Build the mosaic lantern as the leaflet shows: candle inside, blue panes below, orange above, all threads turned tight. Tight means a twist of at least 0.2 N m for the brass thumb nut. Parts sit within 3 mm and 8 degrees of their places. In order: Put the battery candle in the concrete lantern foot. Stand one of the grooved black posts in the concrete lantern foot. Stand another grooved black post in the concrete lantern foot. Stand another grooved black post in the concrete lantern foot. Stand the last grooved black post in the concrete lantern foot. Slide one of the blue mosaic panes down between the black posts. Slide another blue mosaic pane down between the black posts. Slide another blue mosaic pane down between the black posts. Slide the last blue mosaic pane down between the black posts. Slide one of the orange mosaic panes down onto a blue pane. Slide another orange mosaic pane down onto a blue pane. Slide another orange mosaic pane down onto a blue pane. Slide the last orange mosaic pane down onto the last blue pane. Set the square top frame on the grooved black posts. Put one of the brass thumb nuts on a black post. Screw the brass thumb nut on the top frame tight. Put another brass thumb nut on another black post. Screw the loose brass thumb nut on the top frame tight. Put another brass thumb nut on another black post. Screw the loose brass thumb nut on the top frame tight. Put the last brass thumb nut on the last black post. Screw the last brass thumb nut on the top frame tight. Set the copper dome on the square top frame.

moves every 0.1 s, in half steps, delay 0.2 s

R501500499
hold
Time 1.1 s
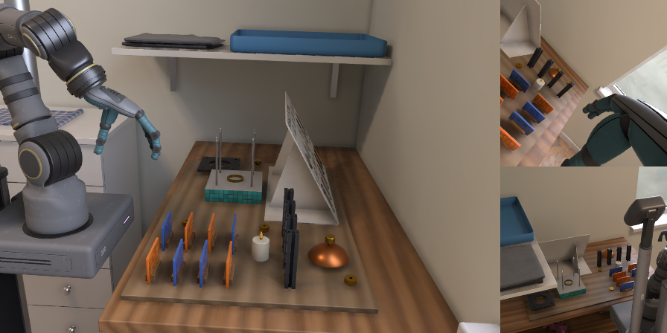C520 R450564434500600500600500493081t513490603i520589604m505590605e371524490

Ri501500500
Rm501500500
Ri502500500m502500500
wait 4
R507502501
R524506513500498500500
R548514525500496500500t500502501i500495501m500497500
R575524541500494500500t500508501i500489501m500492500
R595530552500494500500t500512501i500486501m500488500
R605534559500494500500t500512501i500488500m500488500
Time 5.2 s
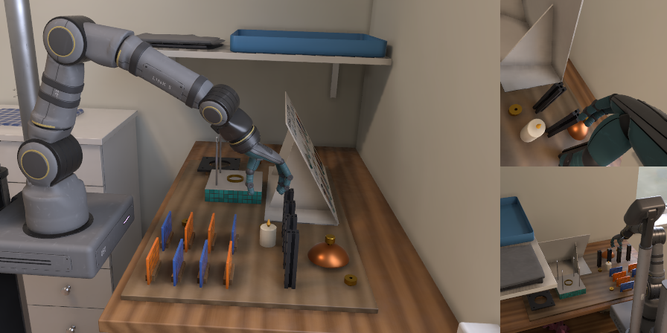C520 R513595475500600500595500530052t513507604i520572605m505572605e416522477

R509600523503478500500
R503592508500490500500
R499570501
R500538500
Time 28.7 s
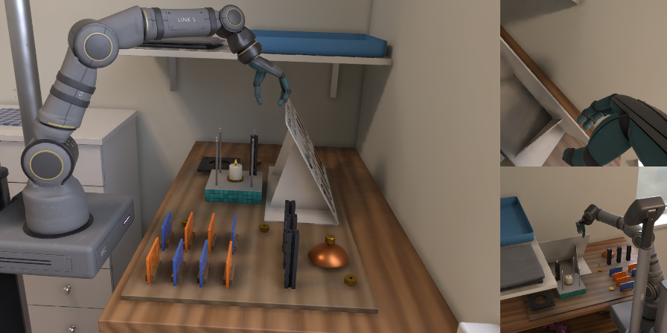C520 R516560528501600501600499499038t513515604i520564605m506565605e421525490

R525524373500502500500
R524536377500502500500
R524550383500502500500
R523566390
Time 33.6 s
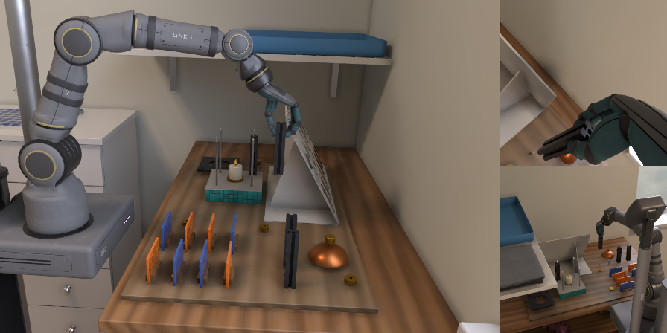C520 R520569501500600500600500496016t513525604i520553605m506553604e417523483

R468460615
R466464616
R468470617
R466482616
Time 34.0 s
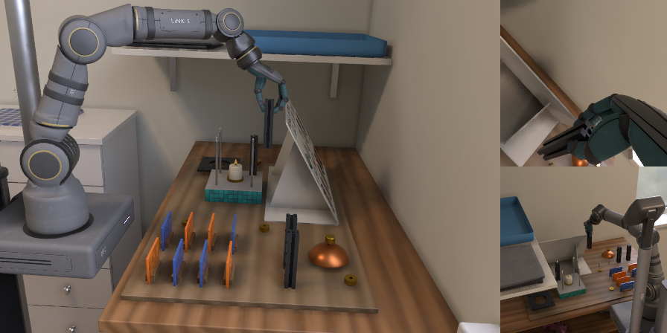C520 R514561522500600500600500496016t513525604i520553605m506553604e416523487

R469496610
R476516583
R486530551
R493526521
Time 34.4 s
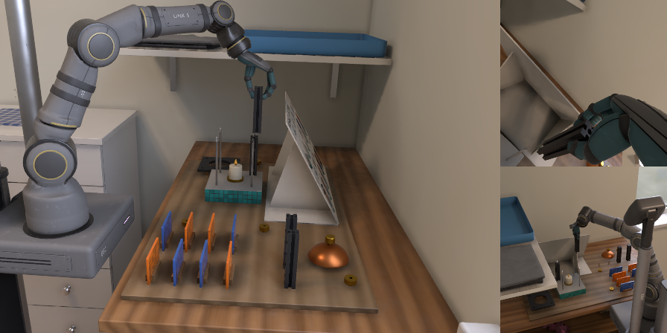C520 R508559544500600500600500496016t513525604i520553605m506553604e420525494

hold
R500502500
R500500497
hold
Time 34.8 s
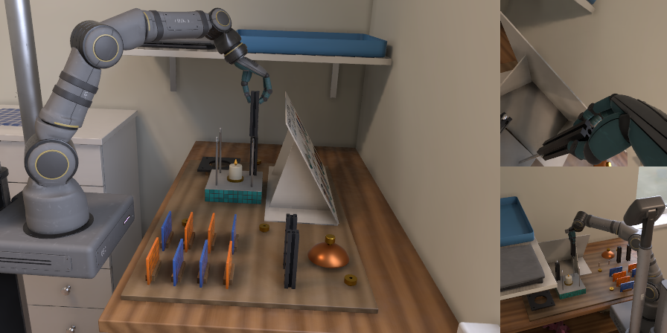C520 R506563549500600500600500496016t513525604i520553605m506553604e421526496

hold
Rt503516495
hold
R501498496
hold
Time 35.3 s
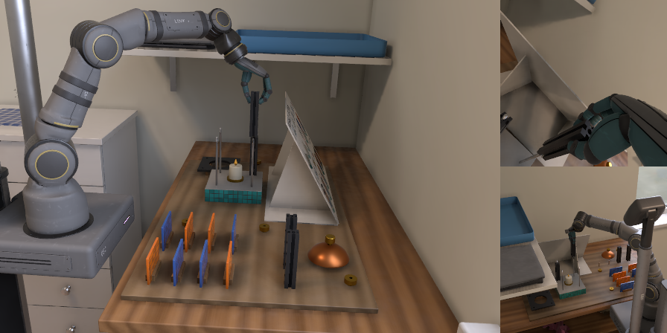C520 R506563549500600500600500496016t513525604i520553605m506553604e421526496

hold
hold
R499506496500496500500
R499512493500494500500
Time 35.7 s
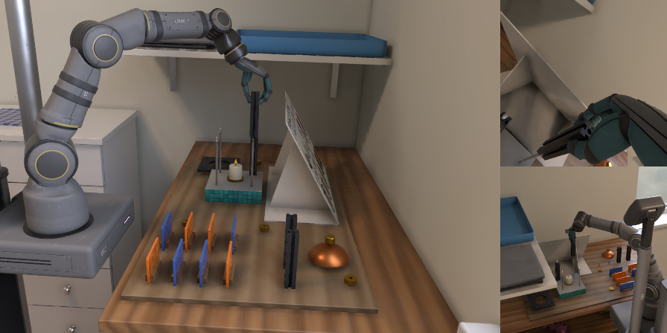C520 R506563548500600500600500496016t513525604i520553605m506553604e421526496

R500516494500494500500
R501512496
R500508497
R500502497
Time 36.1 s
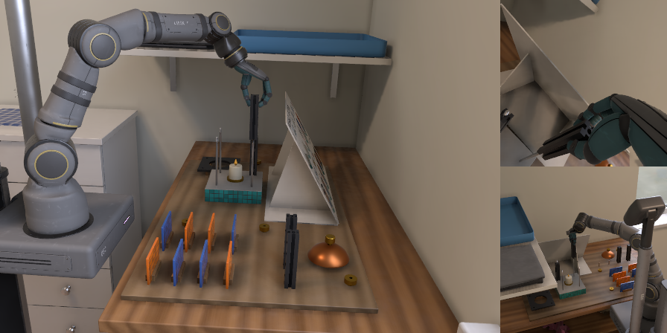C520 R506565548500600500600500499016t514525604i520553605m506553604e420525495

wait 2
R504502493
R508508489
R507518490
R503526494
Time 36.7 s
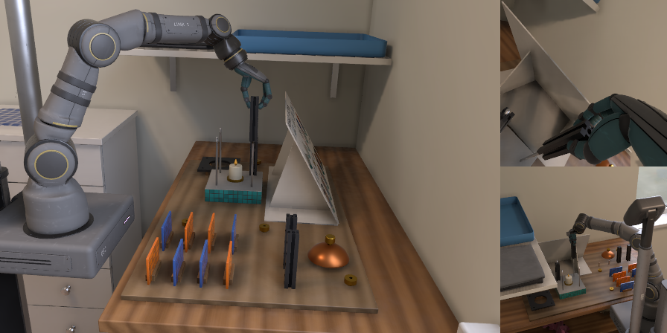C520 R506566548500600500600500499016t514525604i520553605m506553604e420525495

R500520497
hold
R501500499
hold
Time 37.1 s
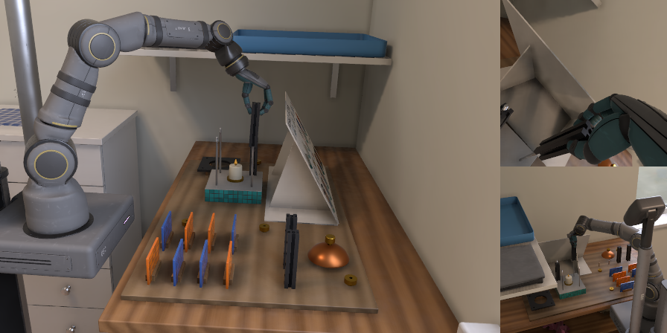C520 R507570547500600500600500499016t514525604i521553605m506553604e420525494

hold
R500520500
R500544500e506500494
R497572500
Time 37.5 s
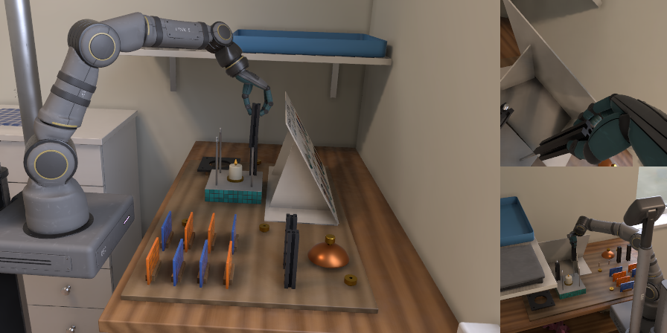C520 R507571547500600500600500499016t514525604i521553605m506553604e420525495

R497586500
R499598501
R499594501
R500578500
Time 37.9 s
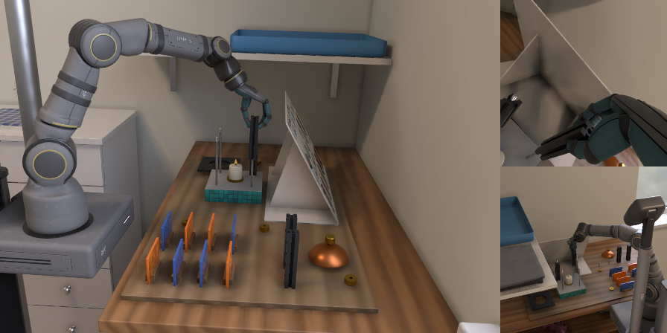C520 R506582547500600500600500499016t514525604i521553605m506553604e421525494

R499558499
R499538499
R499522499
R500510500
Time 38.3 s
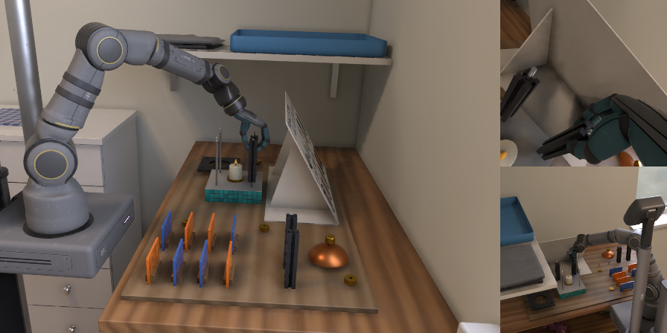C520 R506597548500600500600500499016t514525604i521553605m506553604e423527496

Ri498491497m499495498
hold
hold
Rt501508498i499495499m500497499
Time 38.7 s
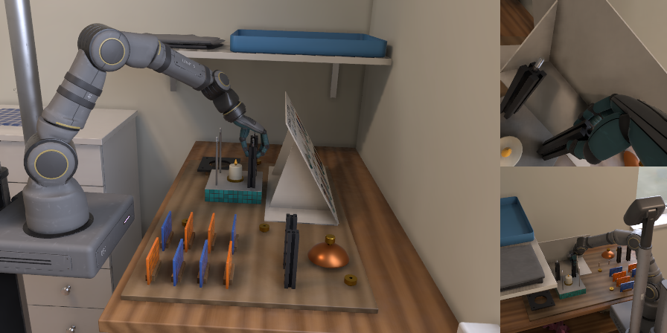C520 R506601548500600500600500499016t514525604i520553605m506553604e424527497

Rt501500500i501500500m501500500
Rt500499500i501501500m500501500
Rt500499500i500502500m500502500
Rt500498500i500502500m500502500
Rt500498500i500503500m500503500
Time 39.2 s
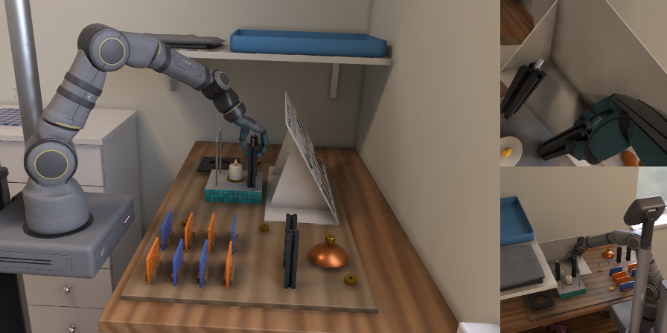C520 R506601548500600500600500499019t514523604i521555605m506554604e424527497

Rt499492500i500507500m500507500
Rt499493500m500507501
Rt499495500m500506501
Ri500502500
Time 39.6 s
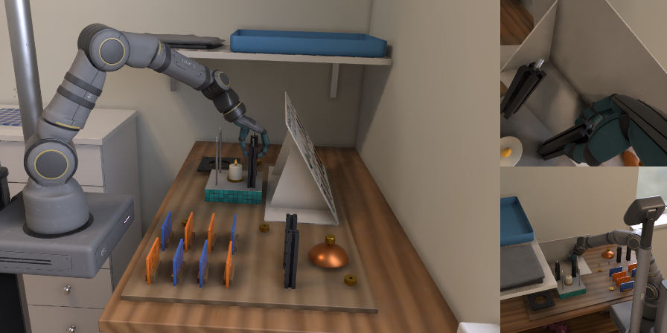C520 R506601548500600500600500499029t514518604i521560605m506559604e424527497

hold
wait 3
R500478497
R500452497
R503422494
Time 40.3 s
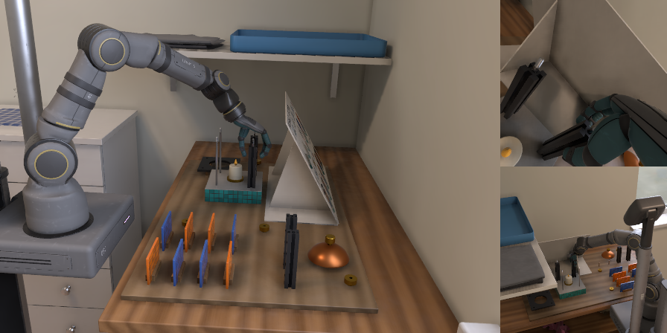C520 R506600548500600500600500499036t513515604i521563605m506563605e424527497

R503410486t500499500i499502500m500501500
R508422458
R515450428
R523492404
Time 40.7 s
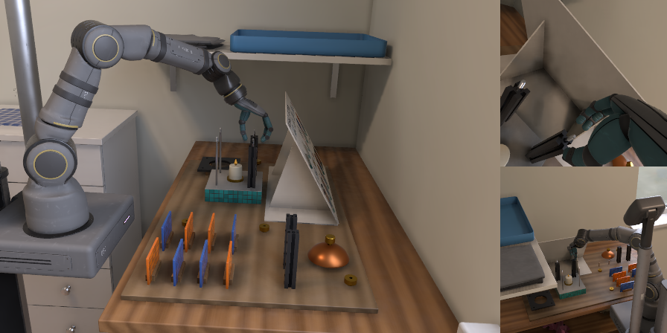C520 R507587547500600500600500499037t513515604i520564605m506564605e421526495

R524526394
R524546391500502500500
R523548390
R524540388500502500500
